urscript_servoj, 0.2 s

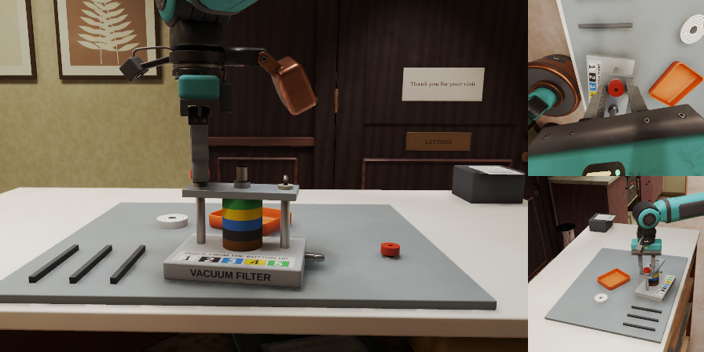R joints -1 10 83 0 87 109, 762 17 141, 0 0 -100, 95 -30 0, 34. Base. Camera 219 211 231, 87 -47 -17, -47 -88 0
servoj([-0.0253, 0.1753, 1.4498, -0.0015, 1.5122, 1.9036])
rq_move(176)
set_base([0.000, 0.000, 0.0000])

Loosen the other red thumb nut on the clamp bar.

servoj([-0.0249, 0.1758, 1.4488, -0.0013, 1.5142, 2.5838])
